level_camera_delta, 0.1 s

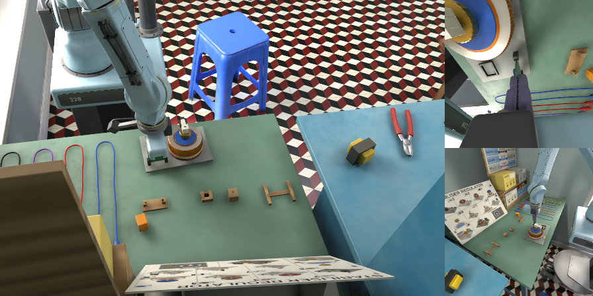R -125 805 638, 1 100 0, 26 0 -96, 1. Base. Camera 875, 4 78 63, 100 -5 0

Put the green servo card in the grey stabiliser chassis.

R500505500500500500499 B500500500
